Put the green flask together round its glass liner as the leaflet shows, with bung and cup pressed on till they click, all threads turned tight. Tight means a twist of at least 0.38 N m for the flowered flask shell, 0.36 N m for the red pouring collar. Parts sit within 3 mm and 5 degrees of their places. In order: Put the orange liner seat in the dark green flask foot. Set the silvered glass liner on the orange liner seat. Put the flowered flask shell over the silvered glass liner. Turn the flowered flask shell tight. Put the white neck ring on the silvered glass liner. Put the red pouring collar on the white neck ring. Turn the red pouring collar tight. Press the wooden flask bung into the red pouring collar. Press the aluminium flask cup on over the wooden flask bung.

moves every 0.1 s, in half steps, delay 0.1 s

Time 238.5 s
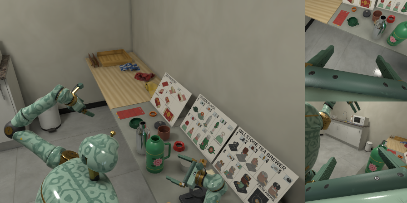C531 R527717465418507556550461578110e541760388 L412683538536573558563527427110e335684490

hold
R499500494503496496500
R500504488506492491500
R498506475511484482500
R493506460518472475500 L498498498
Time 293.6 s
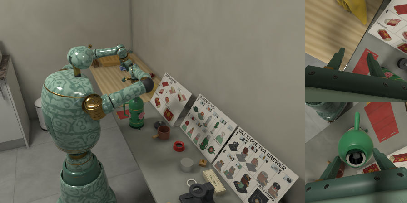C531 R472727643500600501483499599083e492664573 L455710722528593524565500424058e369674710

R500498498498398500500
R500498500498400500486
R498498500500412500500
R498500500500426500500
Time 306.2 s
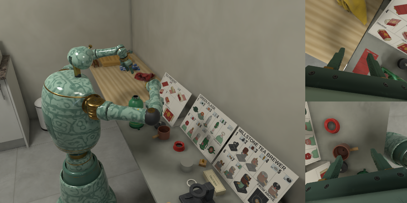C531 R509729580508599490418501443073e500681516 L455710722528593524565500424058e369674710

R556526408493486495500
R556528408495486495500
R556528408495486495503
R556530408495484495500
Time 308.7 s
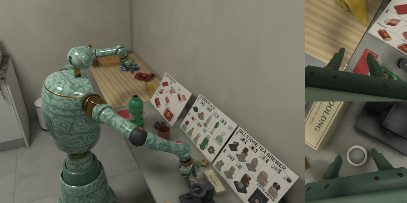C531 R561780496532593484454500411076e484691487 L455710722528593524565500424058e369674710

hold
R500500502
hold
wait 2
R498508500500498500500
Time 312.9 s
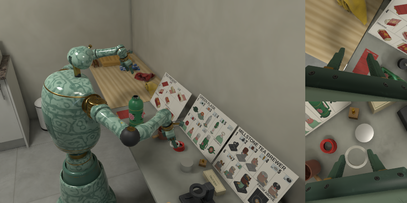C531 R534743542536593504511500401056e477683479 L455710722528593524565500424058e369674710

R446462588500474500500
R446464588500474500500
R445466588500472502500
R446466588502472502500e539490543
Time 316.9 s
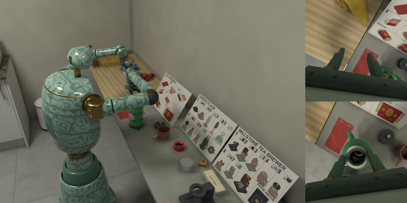C531 R472723643514593533591500459056e499678562 L455710722528593524565500424058e369674710

hold
hold
hold
R498500498500500500513
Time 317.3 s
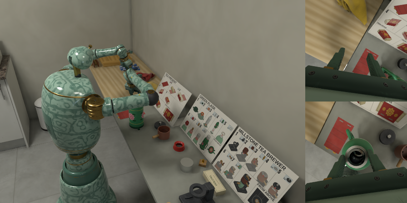C531 R473724643515593533591500459056e499679562 L455710722528593524565500424058e369674710

hold
hold
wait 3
R498484500
R503470496498498500503
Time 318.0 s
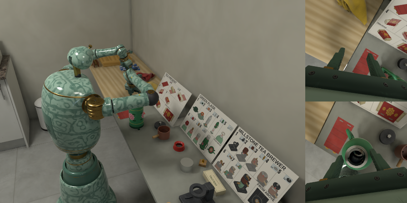C531 R472724643514593533591500459069e499679562 L455710722528593524565500424058e369674710

R519458481496490499500
R539454464496482501503
R558474447493476503500
R572500435491474503500
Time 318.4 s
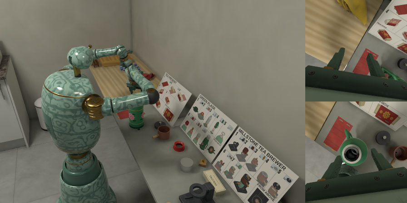C531 R478715638511594531595500468075e501674552 L455710722528593524565500424058e369674710

R574516433491476503500
R574524433489476502505
R572530433490474500500
R572536435492474501503
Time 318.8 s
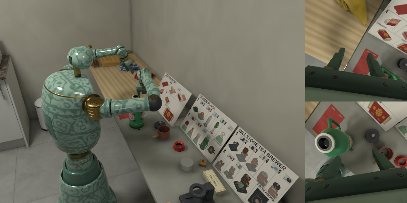C531 R493719625504596527599500485080e503676539 L455710722528593524565500424058e369674710

R570540435492476501500
R570540435490476498503
R570542437490474498500
R569546439490474498503
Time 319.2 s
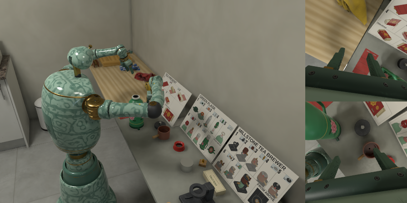C531 R509727610499598521600500504086e502678527 L455710722528593524565500424058e369674710

R569548439490474496500
R569550439490474496500
R567552440492476497500
R565556442492476497500
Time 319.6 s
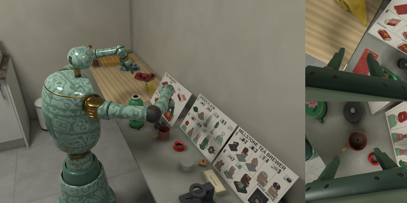C531 R525738596497599513597500524089e501681521 L455710722528593524565500424058e369674710

R562560444490474496500
R562564446491474494500
R557568449493474495500
R552572454493474495500
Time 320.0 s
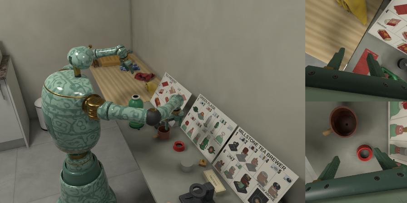C531 R540754582497600506589500545089e501686521 L455710722528593524565500424058e369674710

R541578464493476495500
R526578476493480495500
R514560488497488495500
R502538498
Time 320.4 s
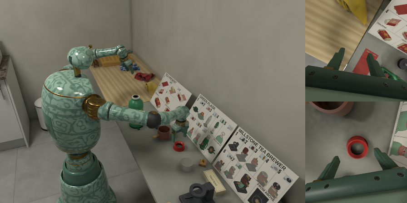C531 R548771574499600500580501559089e501693525 L455710722528593524565500424058e369674710

R498518502
hold
hold
hold
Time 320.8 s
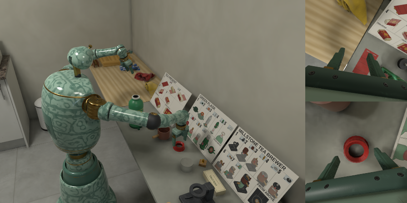C531 R549774574500600500580500560089e501695525 L455710722528593524565500424058e369674710

hold
hold
R500498502
hold
hold
R498498500
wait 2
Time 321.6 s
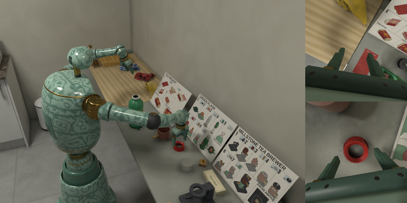C531 R549774575500600500580500560089e501695526 L455710722528593524565500424058e369674710

R500510500
R500520498
R498530498
R498534500
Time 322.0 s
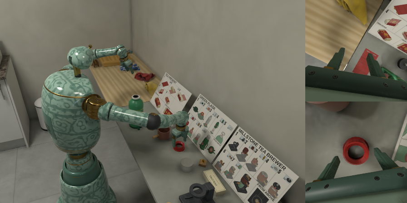C531 R549778575500600500580500560089e501697527 L455710722528593524565500424058e369674710

R498530500
R500522500
R500512498
hold
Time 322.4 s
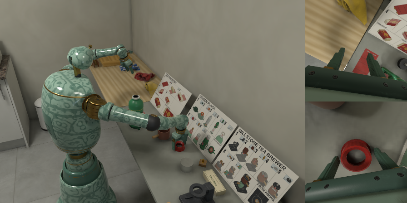C531 R549783575500600500580500560089e501699528 L455710722528593524565500424058e369674710

hold
R498498500500500500460
R498500500500500500460
R500500500500500500460
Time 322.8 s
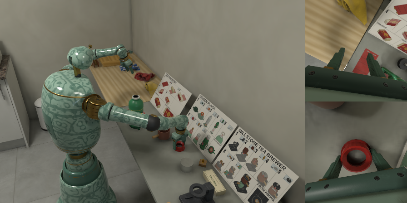C531 R548784575500600500580500560069e501700528 L455710722528593524565500424058e369674710

R500500500500500500490
R500500500500500500490
R500500500500500498490
hold
R500500498500500500500
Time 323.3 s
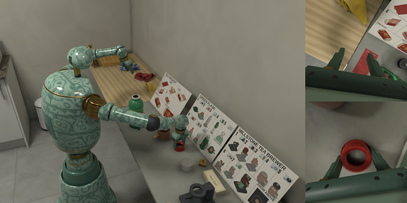C531 R549784575501600500580499560069e501700528 L455710722528593524565500424058e369674710

hold
hold
hold
R498484500500498500500
R498464502500494500500
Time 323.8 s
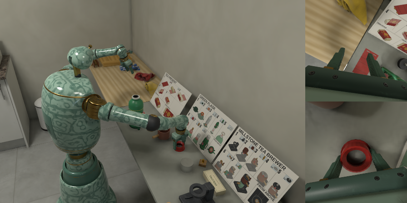C531 R549783574500600500580500560069e501699528 L455710722528593524565500424058e369674710

R495436505500484500500
R488414510500472500500
R479404517500466500500
R467400525500462502500
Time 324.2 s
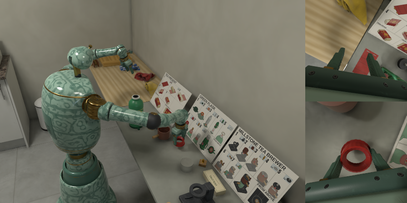C531 R547771576501600500572499569069e501693524 L455710722528593524565500424058e369674710

R458404533498462502500
R453410539498462502500
R446416546500462502500
R438422552500462502500
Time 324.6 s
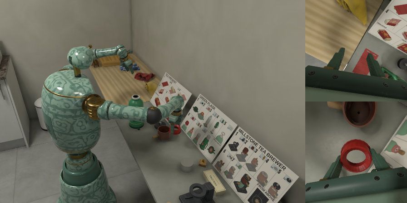C531 R538748584501600500546499589069e502680523 L455710722528593524565500424058e369674710

R436430556500462500500
R431434557500462500500
R429438559500462502500
R426444563500462502500
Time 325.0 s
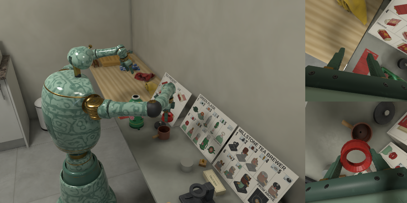C531 R525735595501600500523499597069e502674527 L455710722528593524565500424058e369674710

R426450565500462502500
R424454564500462500500
R422458566500462500500
R422462566500462502500
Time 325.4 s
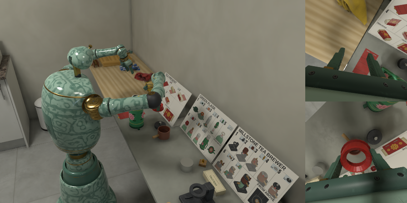C531 R509723609501600500493500600069e502667538 L455710722528593524565500424058e369674710

R422468568502462502500
R420470568502462500500
R420476568500462500500
R420482568500462500500
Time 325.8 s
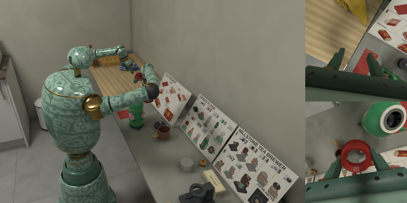C531 R490715626501600500461500592069e497660557 L455710722528593524565500424058e369674710

R422492568502464500500
R429502559502468500500
R451512540500476502500
R474518522502486502500
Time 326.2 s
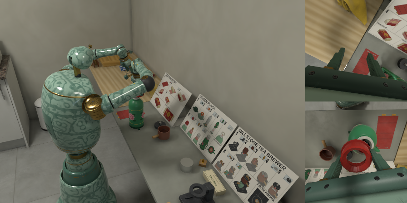C531 R475714639501600500440500580069e492659569 L455710722528593524565500424058e369674710

R490514509502492500500
hold
hold
R498498498
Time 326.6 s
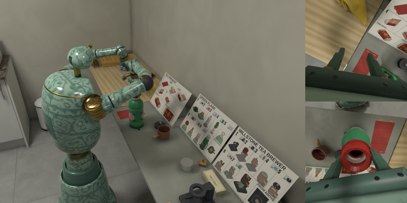C531 R472717642500600500434500576069e491661573 L455710722528593524565500424058e369674710

R498500498
R500508498
R500516498
R500520498
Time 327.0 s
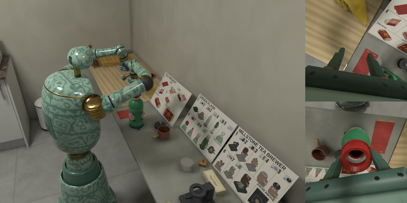C531 R471718642500600500435500576069e491661573 L455710722528593524565500424058e369674710

R500518500
R500516500
R500516500
R498520498
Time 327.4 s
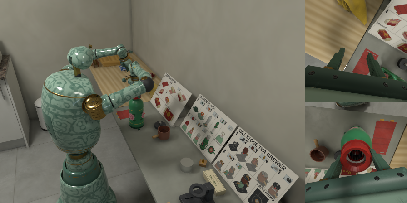C531 R472722642501600501435500576069e492664573 L455710722528593524565500424058e369674710

R498514500
R498506500
hold
hold
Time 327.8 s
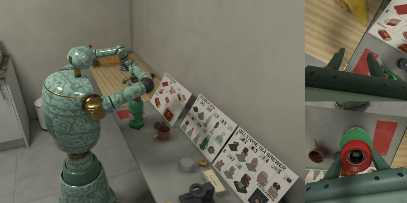C531 R472724642500600500435500576069e492665573 L455710722528593524565500424058e369674710

R498508498500518500500
R498510498500538500500
R498510500500566500500
R498510500500590500500
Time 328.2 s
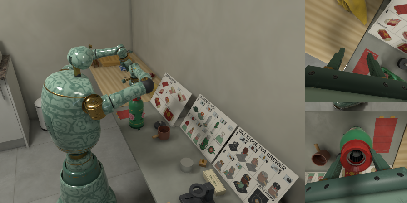C531 R472724642500600500451500587069e492666573 L455710722528593524565500424058e369674710

R498510498500602500500
R498510498500604500500
R498510498500604500500
R498510498500606500500
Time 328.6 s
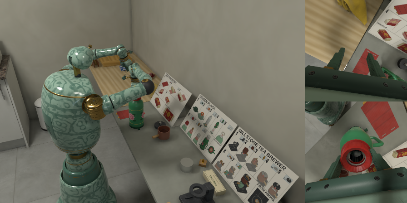C531 R472724642500600501525499597069e493668573 L455710722528593524565500424058e369674710

R498510500500606500500e504530503
R498510498500604500500
R498510498500604500500
R498510498500606500500
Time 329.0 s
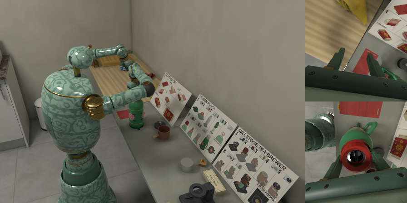C531 R472724642500600501582499558069e493672573 L455710722528593524565500424058e369674710

R498510498500604500500
R498510498500604500500
R498510498500604500500e502534502
R498510498500606500500
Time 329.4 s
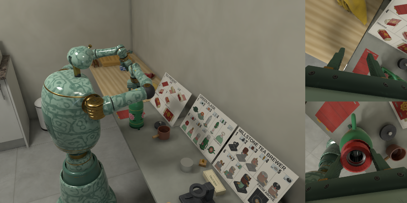C531 R472724642500600501598500482069e494676574 L455710722528593524565500424058e369674710

R498510498500604500500
R498510498500604500500
R498510498500604502500
R498510498500604502500
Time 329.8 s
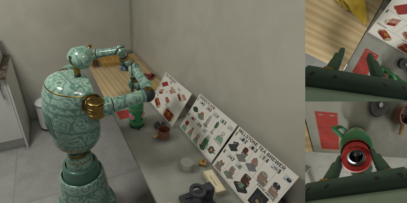C531 R472725642501600501547500412069e494682574 L455710722528593524565500424058e369674710

R498510498500604502500e497538504
R498510498500604502500e498528502
R498510498500606502500e500512500
R498510498500606500500e500508498
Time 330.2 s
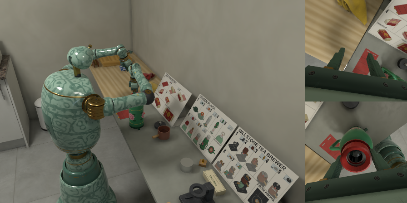C531 R472725642500600500481500402069e493686575 L455710722528593524565500424058e369674710

R498510498500604500500e500510498
R498510498500604500500e500508498
R498510498500604500500e500512498
R498510498500604500500
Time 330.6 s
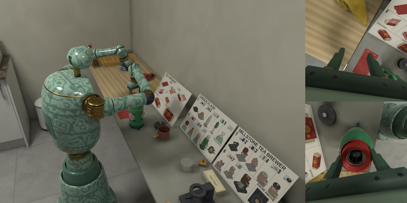C531 R472725642501600500411501454069e493686575 L455710722528593524565500424058e369674710

R498510498500606500500
R498510500500600500500
R498508500500576500500
R498504498502550500500
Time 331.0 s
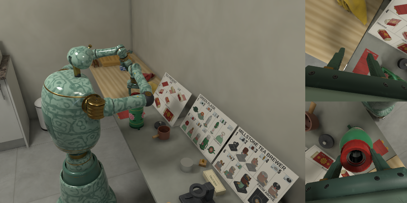C531 R472725642500600500402500520069e492690576 L455710722528593524565500424058e369674710

R498504498502526500500
hold
hold
R498504500500500502526
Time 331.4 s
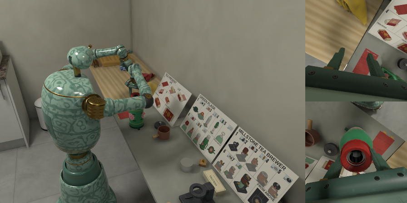C531 R472725642501600501409500542069e492693576 L455710722528593524565500424058e369674710

hold
R498502500500500500500
hold
R498498498500496500500
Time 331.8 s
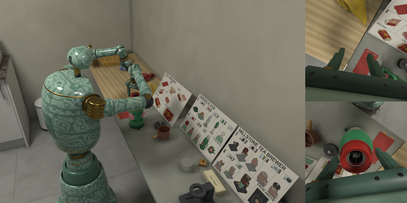C531 R472726642500600500409500542095e492694577 L455710722528593524565500424058e369674710

R498498498500468500500
R500498500500436500500
R500498500500414500500
R500498498500400500500
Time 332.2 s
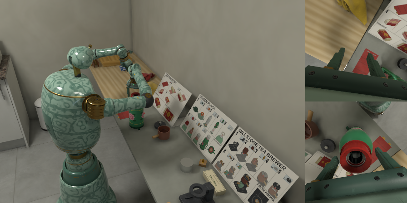C531 R472725642500600500400500510095e492690576 L455710722528593524565500424058e369674710

R500496498500394500500
R498498500500394500500
R498498500500394500500
R500498500500394500500
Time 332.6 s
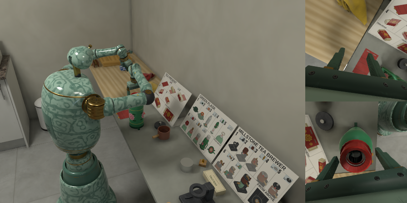C531 R472725642500600500418500443095e493685575 L455710722528593524565500424058e369674710

R500498498500394500500
R500498498500394500500
R498500500500392500500
R500500500500394500500
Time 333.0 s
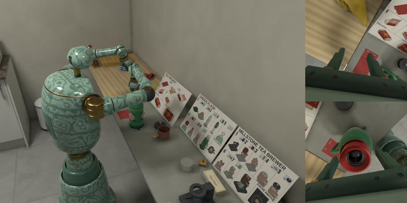C531 R472725642501600500496500400095e494678574 L455710722528593524565500424058e369674710

R500498500500394500500
R500498498500394500500
R498498498502394502500
R498498500500394502500e501490496
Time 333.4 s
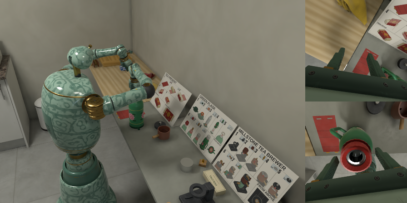C531 R472725642501600500563499423095e493673574 L455710722528593524565500424058e369674710

R500500500500394500500
R500500500500394500500
R498498498500394500500
R498498498500394500500
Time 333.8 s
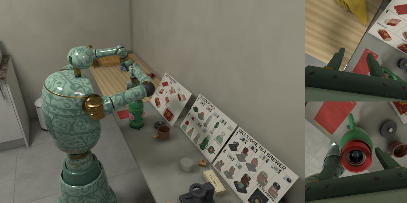C531 R472725642500600500600500503095e493669573 L455710722528593524565500424058e369674710

R500498500500392500500
R500498500500394500500
R500498500500394502500
R498500498500392502500
